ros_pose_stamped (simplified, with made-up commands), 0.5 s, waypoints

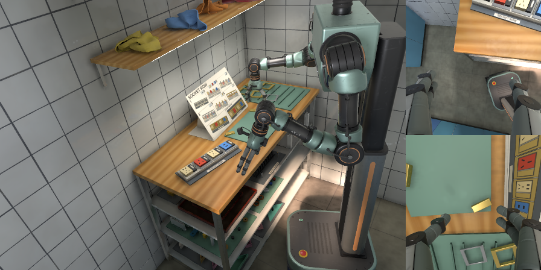R 409 -478 87, 1 0 -100, 90 -44 1, 84, tips 0 -51 146, 12 50 147, -12 50 147. L 384 248 217, 29 0 -96, -35 -93 -11, 126, tips 0 75 145, 12 -74 147, -12 -74 147. Base. Camera 259 1189 1011, 25 -79 -56, -97 -20 -15
right_pose: {position: {x: 0.4092, y: -0.4781, z: 0.0868}, orientation: {x: 0.848, y: 0.530, z: 0.003, w: 0.003}}
right_gripper: {position: 0.0837}
right_thumb: {thumb_x: 0.0000, thumb_y: -0.0508, thumb_z: 0.1457}
right_index: {index_x: 0.0115, index_y: 0.0498, index_z: 0.1467}
right_middle: {middle_x: -0.0115, middle_y: 0.0500, middle_z: 0.1469}
left_pose: {position: {x: 0.3845, y: 0.2478, z: 0.2166}, orientation: {x: -0.972, y: 0.184, z: -0.146, w: 0.028}}
left_gripper: {position: 0.1261}
left_thumb: {thumb_x: 0.0000, thumb_y: 0.0751, thumb_z: 0.1454}
left_index: {index_x: 0.0115, index_y: -0.0741, index_z: 0.1465}
left_middle: {middle_x: -0.0115, middle_y: -0.0741, middle_z: 0.1465}
base: {forward: 0.0000, left: 0.0000, turn_left: 0.000}

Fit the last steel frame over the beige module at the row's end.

right_pose: {position: {x: 0.3277, y: -0.6307, z: 0.0656}, orientation: {x: 0.792, y: 0.611, z: 0.004, w: 0.005}}
right_gripper: {position: 0.0842}
right_thumb: {thumb_x: 0.0000, thumb_y: -0.0516, thumb_z: 0.1457}
right_index: {index_x: 0.0115, index_y: 0.0507, index_z: 0.1467}
right_middle: {middle_x: -0.0115, middle_y: 0.0499, middle_z: 0.1470}
left_pose: {position: {x: 0.3845, y: 0.2476, z: 0.2167}, orientation: {x: -0.972, y: 0.184, z: -0.146, w: 0.028}}
base: {forward: 0.0000, left: -0.0001, turn_left: 0.000}
